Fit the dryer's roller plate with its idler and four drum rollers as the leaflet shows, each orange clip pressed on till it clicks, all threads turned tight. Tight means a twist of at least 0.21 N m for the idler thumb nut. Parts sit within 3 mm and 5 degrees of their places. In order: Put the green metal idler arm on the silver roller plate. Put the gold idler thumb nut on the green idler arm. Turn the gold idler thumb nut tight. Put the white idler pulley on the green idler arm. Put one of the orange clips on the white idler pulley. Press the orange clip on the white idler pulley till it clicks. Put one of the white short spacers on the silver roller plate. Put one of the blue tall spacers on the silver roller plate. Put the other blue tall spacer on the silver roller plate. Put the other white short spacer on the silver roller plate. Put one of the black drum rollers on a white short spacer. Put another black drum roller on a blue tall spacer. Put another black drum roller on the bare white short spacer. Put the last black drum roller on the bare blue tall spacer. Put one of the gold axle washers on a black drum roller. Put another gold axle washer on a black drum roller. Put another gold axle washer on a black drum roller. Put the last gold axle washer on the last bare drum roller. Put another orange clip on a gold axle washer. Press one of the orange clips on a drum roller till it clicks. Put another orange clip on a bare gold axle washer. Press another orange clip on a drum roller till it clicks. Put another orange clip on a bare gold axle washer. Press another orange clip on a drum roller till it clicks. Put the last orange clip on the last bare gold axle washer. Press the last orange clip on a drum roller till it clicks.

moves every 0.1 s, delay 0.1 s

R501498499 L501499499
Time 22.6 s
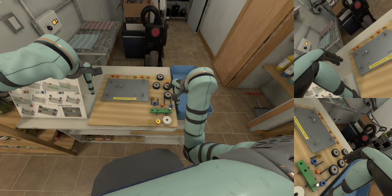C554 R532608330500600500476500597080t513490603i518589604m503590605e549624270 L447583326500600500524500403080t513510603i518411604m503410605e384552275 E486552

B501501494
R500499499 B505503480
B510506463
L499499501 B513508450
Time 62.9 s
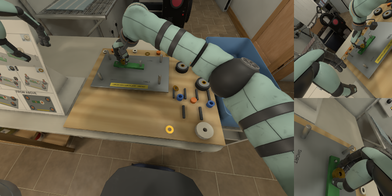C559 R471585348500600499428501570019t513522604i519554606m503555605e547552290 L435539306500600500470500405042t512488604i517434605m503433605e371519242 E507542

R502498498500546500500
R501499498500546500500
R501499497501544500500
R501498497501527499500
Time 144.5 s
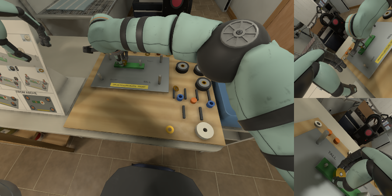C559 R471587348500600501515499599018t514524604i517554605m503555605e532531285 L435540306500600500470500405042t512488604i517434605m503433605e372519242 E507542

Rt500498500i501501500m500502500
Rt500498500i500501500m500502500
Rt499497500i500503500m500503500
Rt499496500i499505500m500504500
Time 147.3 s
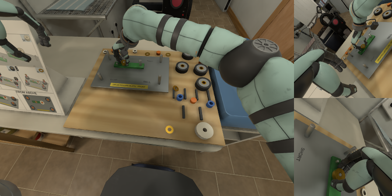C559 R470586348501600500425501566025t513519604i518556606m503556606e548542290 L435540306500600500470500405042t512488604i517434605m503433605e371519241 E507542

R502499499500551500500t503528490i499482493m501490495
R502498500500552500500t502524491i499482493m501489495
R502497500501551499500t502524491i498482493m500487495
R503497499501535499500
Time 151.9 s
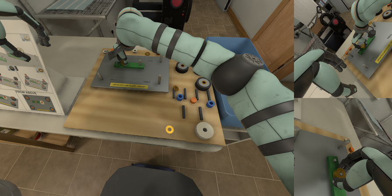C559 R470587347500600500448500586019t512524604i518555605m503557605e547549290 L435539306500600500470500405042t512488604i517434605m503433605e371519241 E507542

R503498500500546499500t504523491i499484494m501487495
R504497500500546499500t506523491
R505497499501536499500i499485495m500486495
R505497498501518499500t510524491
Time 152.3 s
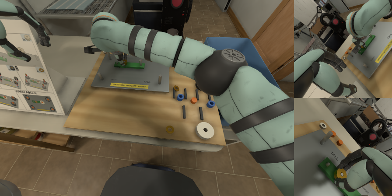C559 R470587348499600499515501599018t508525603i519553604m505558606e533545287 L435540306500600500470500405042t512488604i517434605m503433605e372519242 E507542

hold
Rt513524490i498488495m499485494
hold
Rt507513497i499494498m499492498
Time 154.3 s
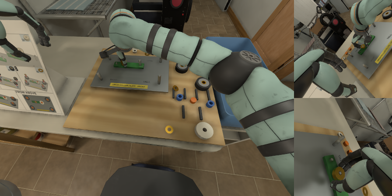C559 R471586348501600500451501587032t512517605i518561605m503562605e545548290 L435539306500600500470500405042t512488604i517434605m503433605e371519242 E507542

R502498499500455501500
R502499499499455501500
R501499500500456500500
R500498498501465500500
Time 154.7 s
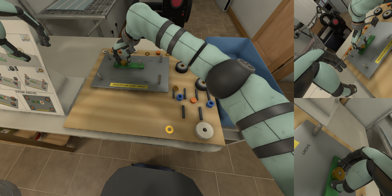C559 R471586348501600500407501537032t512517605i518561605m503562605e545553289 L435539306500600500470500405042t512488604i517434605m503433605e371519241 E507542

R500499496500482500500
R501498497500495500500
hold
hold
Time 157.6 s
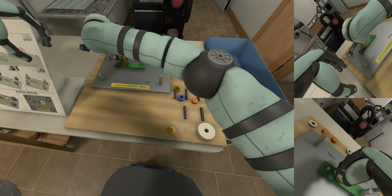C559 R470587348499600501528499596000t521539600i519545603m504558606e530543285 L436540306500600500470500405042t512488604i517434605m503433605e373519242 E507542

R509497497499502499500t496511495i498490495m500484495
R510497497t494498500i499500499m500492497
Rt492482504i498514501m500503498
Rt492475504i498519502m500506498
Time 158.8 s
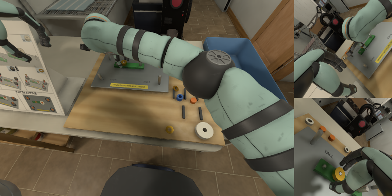C559 R471587348500600500530500595039t512514605i517566605m503565605e528543285 L435540306500600500470500405042t512488604i517434605m503433605e372519242 E507542

R502494499
R501489499
R500482498
R501477498
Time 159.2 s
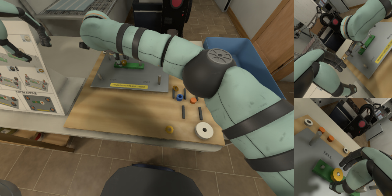C559 R471585348500600500530500595038t512514605i517565605m503565605e527542285 L435540306500600500470500405042t512488604i517434605m503433605e371519242 E507542

R502483498
hold
hold
hold
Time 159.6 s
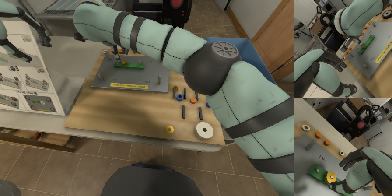C559 R471578348500600500530500595038t512514605i517565605m503565605e527539285 L435540306500600500470500405042t512488604i517434605m503433605e371519242 E507542

hold
R501495497 L501495498
R501486497501500500500e495498495 L501487496501500500500e501488496
R501478497e490497489 L501479496e501477493
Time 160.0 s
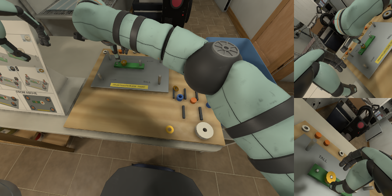C559 R471578348500600500530500595038t512514605i517565605m503565605e527539285 L435539306500600500470500405042t512488604i517434605m503433605e371519242 E507542

R501472495502500500500e489491486 L501476496e501474496
R502472493e492483487 L501481498e500479501
R502478495502500500500e495482491 L501490502e499487504
L501498503
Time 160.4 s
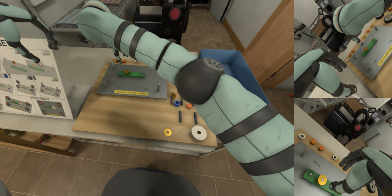C555 R472577354500600502530498595038t512514605i517565605m503565605e525546287 L436542312500600501470501405042t512488604i517434605m503433605e373521247 E507542

L501502502
hold
L502497499500500500500
hold
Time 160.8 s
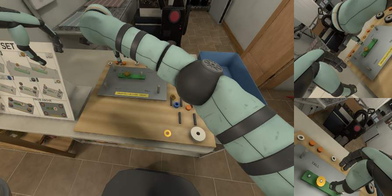C555 R472578354501600503530497595038t512514605i517565605m503565605e525545286 L436544314500600500470500405042t512488604i517434605m503433605e372521247 E507542

R505497494500496500500t500495500i500505500m500505500 L501497497
R516499489500485500500t500490500i500510500m500510500
R529501483500476500500t500487500i500513500m500513500
R540504476500473500500
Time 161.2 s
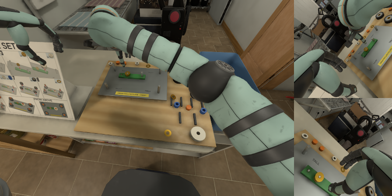C555 R476578352500600504515496599050t512508605i518571605m503571605e534549290 L436544314500600500470500405042t512488604i517434605m503433605e373521248 E507542

R545506470499473499500
R544507467499473499500
R542508466499473499500
R541508466499473499500
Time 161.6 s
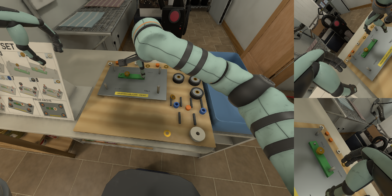C555 R492581340499600504479496598065t512501605i518578605m503578605e564561292 L436543314500600500470500405042t512488604i517434605m503433605e372521247 E507542

R541509465498473499500
R540510464498473499500
R538510463499472499500
R537510462499472499500
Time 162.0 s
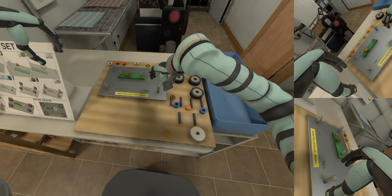C555 R511586323499600504437496578065t512500605i518578605m503578605e589571283 L436543314500600500470500405042t512488604i517434605m503433605e372521247 E507542

R535510461498473499500
R534510460498473498500
R533510459499472498500e530510466
R531509458499472499500e527510465
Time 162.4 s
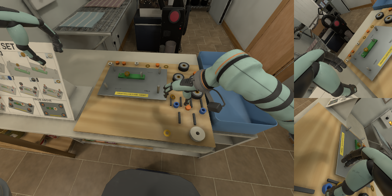C555 R526591306499600503411498546065t512500605i518578605m503578605e606576268 L436543314500600500470500405042t512488604i517434605m503433605e372521248 E507542

R530509456498473499500e525506466
R529509456498473499500
R526507459498472499500
R519504468498472499500
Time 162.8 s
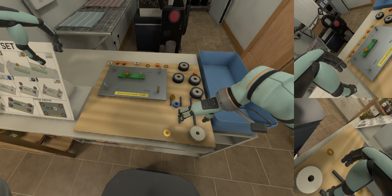C555 R539595287499600502400499506065t512500605i517578605m503578605e618579252 L436543314500600500470500405042t512488604i517434605m503433605e372521248 E507542

R512502479498476499500
R505501491499488499500
hold
R500498499499499500500
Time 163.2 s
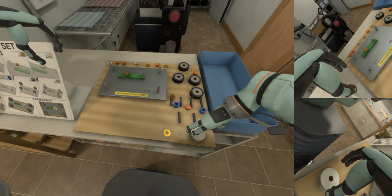C555 R543597279500600501402500479065t512500605i518578605m503578605e621578247 L436543314500600500470500405042t512488604i517434605m503433605e372521248 E507542

hold
hold
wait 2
R500500500
R499500500
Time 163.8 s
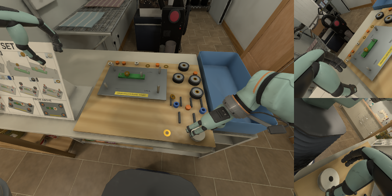C555 R543596279499600500402499478065t512500605i518578605m503578605e621577248 L436543314500600500470500405042t512488604i517434605m503433605e372521248 E507542

hold
hold
R501508500i500498500m500498500
R501518501501500499500t500504500i500494500m500495500e495516494
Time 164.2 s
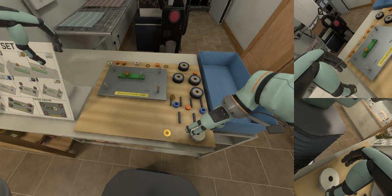C555 R543597280500600500402499478065t512500605i518578605m503578605e621578248 L436543314500600500470500405042t512488604i517434605m503433605e372521248 E507542

R501519501
R501515500i500495500m500495500
R500511499t500503500i500495500m500495500
R500507499t500503500i500495500m500495500
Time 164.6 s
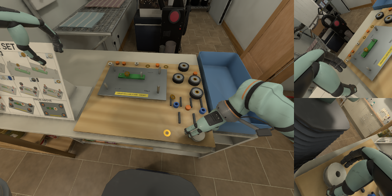C555 R543605280500600500402500478057t513504605i517572605m503574605e619584245 L436543314500600500470500405042t512488604i517434605m503433605e372521248 E507542

Rt500503500i500495500m500495500
Rt500504500i500495500m500495500
R500499499i500495500m500495500
Rt500504500i500495500m500495500
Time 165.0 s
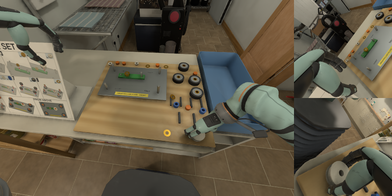C555 R543607280500600501402500478048t513507605i517567605m503568605e619585245 L436543314500600500470500405042t512488604i517434605m503433605e372521248 E507542

Rt500504500i501500500m500495500
Rt500499500i500501500m500495500
Rm500495500
Rt500503500i500497500m500499500
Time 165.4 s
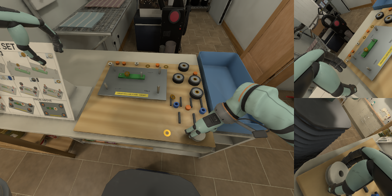C555 R543607280500600501402500478044t512507605i518566605m503563606e619585245 L436543314500600500470500405042t512488604i517434605m503433605e372521248 E507542

Rt501509499i500494499m500498499
Rt501513499i500492499m500497499
R500498499
R499492501t500511499i500492499m501494499
R496485505500501500500t500511499
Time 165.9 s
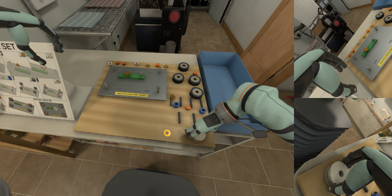C555 R543607280500600501402500478041t513510604i518563605m503563605e619585245 L436543314500600500470500405042t512488604i517434605m503433605e372521248 E507542

R490480513500503500500
R483477522500504500500
R477478530500505501500
R473480535500505501500e474494539
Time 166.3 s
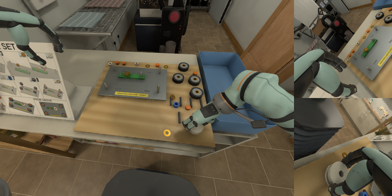C555 R539600287501600500402501482040t512510604i518563605m504563606e616581254 L436543314500600500470500405042t512488604i517434605m503433605e372521248 E507542

R471482538500505500500e469495538
R471485539501505500500
R471487539502505500500
R470489539501506501500
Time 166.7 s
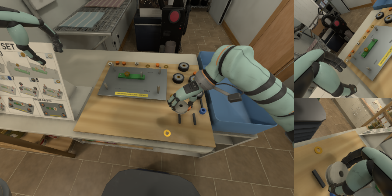C555 R526592303501600499401501489040t512510604i518563605m504563606e603577271 L436543314500600500470500405042t512488604i517434605m503433605e372521248 E507542

R470491540501506501500
R471492540502505501500
R471493540502505501500
R470494540501506500500
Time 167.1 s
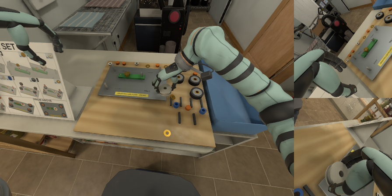C555 R513589322501600499400500497040t512510604i518563605m504563606e588572283 L436544314500600500470500405042t512488604i517434605m503433605e372521248 E507542

R470496540501506500500t502512499i499493499m500494498
R470498540502505501500
R471500539502505501500
R474502536502506500500
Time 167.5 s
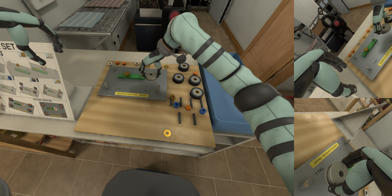C555 R500587340500600499400501504040t513510604i518563605m504562606e569565290 L436544314500600500470500405042t512488604i517434605m503433605e372521248 E507542

R481503526502506500500
R488503516502505500500
R495502507
R500500501
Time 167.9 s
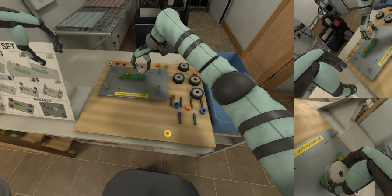C555 R491589353501600499401501512040t514510604i518563605m503562605e552559292 L436544314500600500470500405042t512488604i517434605m503433605e373521247 E507542

R502499499501501501500
hold
hold
Rt499512499
